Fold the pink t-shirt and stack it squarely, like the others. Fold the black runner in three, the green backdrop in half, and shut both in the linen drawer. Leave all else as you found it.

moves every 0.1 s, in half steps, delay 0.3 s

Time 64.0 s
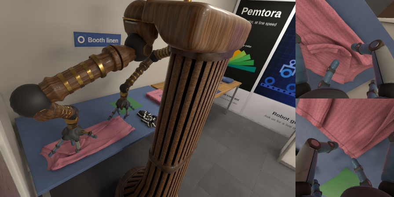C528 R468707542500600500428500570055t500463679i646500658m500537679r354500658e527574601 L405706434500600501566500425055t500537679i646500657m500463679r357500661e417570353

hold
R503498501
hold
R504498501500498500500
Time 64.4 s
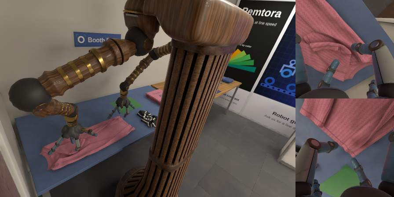C528 R468704542500600500428500570055t500463679i646500658m500537679r354500658e526569600 L405703434500600500566500425055t500537679i646500657m500463679r357500661e418566354

R507498508500496500500e507502502
R509496520500492500500e520504508
R514496538500486500500e533504516
R521494552500480500500e533492522
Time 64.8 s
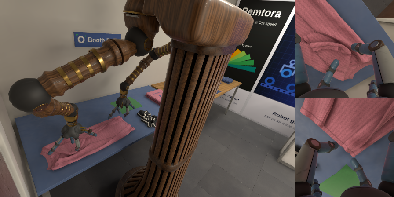C528 R469704542500600500428500569055t500463679i646500658m500537679r354500658e527569600 L405703434500600501566500425055t500537679i646500657m500463679r357500661e418566354

R525494563500474500500e546490526
R526492572500470500500e550490527
R527492575500470500500e558496526
R528492577500470500500e557494524
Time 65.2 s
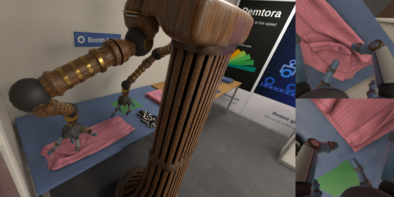C528 R472703552500600500419500559055t500463679i646500658m500537679r354500658e533568604 L405703434500600501566500425055t500537679i646500657m500463679r357500661e418566354

R528492577500470500500e558496520
R528492577500470500500e553494517
R527494575500470500500e554498515
R527492575503470501500e549496512
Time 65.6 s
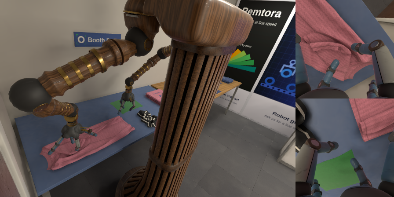C528 R478701570500600500407500536055t500463679i646500658m500537679r354500658e549566611 L405703434500600501566500425055t500537679i646500657m500463679r357500661e418565354

R529492575503470501500e541486513
R528492577500470500500e541494509
R527494575500470500500e539494507
R527492575500470500500e527484510
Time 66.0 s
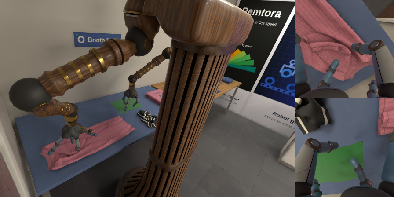C528 R483700585499600500401499516055t500463679i646500658m500537679r354500658e558565613 L405702434500600501566500425055t500537679i646500657m500463679r357500661e418566354

R530492577502470499500e530492506
R528492577502470499500e535500502
R529492575500470500500
R528492577500470500500
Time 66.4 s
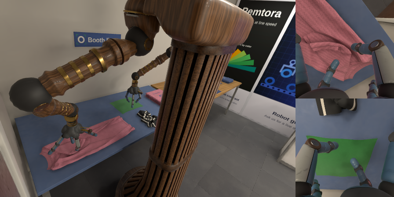C528 R488699602500600500400500492055t500463679i646500658m500537679r354500658e567562616 L405703434500600501566500425055t500537679i646500657m500463679r357500661e418565354

R526492578500470500500
R526492573500470500500e525506499
R524492568501472502500e526512497
R523494560503476501500e515504499
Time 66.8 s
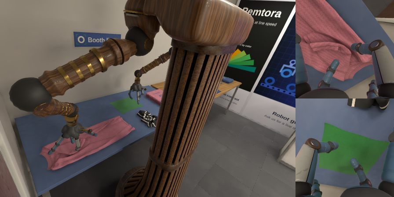C528 R494697621500600499406500467055t500463679i646500658m500537679r354500658e574559617 L405703434500600501566500425055t500537679i646500657m500463679r357500661e418565354

R517494547502482499500
R513496531500488500500
R508498516500492500500
hold
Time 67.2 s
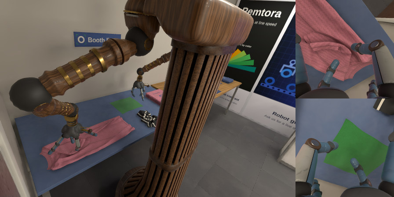C528 R499696633500600500413500451055t500463679i646500658m500537679r354500658e579560617 L405702434500600501566500425055t500537679i646500657m500463679r357500661e418565354

R502498499
hold
hold
L503498501
L502498506 B500500502
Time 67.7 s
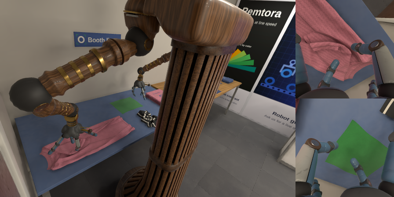C528 R500696636500600499415500447055t500463679i646500658m500537679r354500658e579560617 L405703434500600501566500425055t500537679i646500657m500463679r357500661e418566354

L501500508 B499500504
L499500509500502500500 B499500505
R501498497 L498498513500504500500 B499500506
L497498516500504500500 B499500508
L497500520500504500500 B499500510
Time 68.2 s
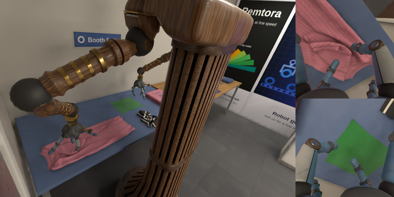C528 R499696636500600499416500446055t500463679i646500658m500537679r354500658e578560617 L405703434500600500566500425055t500537679i646500657m500463679r357500661e418566354

L495498523500504500500 B499500511
L495498527500504500500 B498499512
L494498530500504500500 B498499513
L496498531500506500500 B498500515
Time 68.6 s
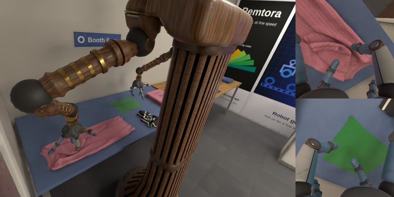C528 R494696634500600499417500444055t500463679i646500658m500537679r354500658e574560618 L405703434500600500565500424055t500537679i646500657m500463679r357500661e418567353

L495498534500508500500 B497500516
L493500539501508502500 B497500517
L493498541501506502500 B497500518
L493498541500506500500 B497499519
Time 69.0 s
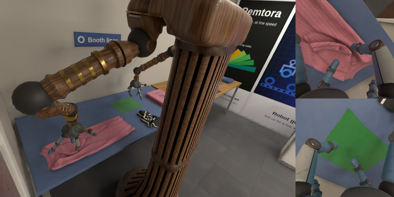C528 R488696632500600499419500441055t500463679i646500658m500537679r354500658e569560618 L405702434500600500566500425055t500537679i646500657m500463679r357500661e420568353

L492498543500508500500 B497499520
L492498548500510500500 B497500521
L492500548500510500500e470506547 B497500522
L492500548501508502500e472506546 B497499522
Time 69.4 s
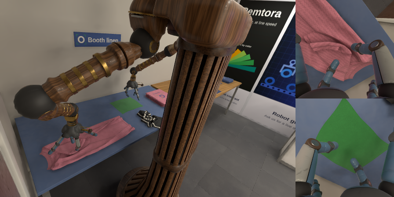C528 R480696627500600500423500437055t500463679i646500658m500537679r354500658e561560618 L405703434500600500566500425055t500537679i646500657m500463679r357500661e422570351

L490498550501508502500 B497499523
L491498552500510500500 B496500523
L491498552500510500500 B496500524
L491498552500510500500 B497499524
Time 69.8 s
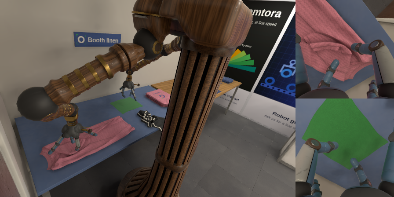C528 R468696621500600500428500431055t500463679i646500658m500537679r354500658e549560617 L405703434500600500566500425055t500537679i646500657m500463679r357500661e425572351

L491498552500510500500 B497499524
L490498555503510501500 B496500524
L491498552501510502500 B496500525
L491498552501508502500 B496499525
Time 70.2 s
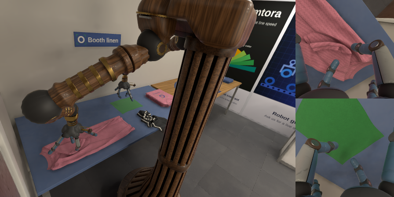C528 R458696613500600500433500426055t500463679i646500658m500537679r354500658e538560616 L405703434501600500565499424055t500537679i646500657m500463679r357500661e428574351

L491498552500508500500e471506551 B496499524
L491498552500510500500e471504551 B497500524
L491498552501510502500e475506549 B497500523
L490500550500510500500 B497499523
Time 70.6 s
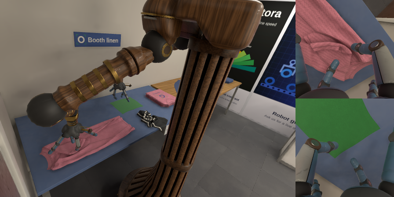C528 R447696605500600500439500421055t500463679i646500658m500537679r354500658e527560613 L405703434500600500566500425055t500537679i646500657m500463679r357500661e432576350

L492500550500510500500 B496499523
L492498548501508502500 B497500522
L493496545503508501500 B497500521
L491498541502508499500 B497499520
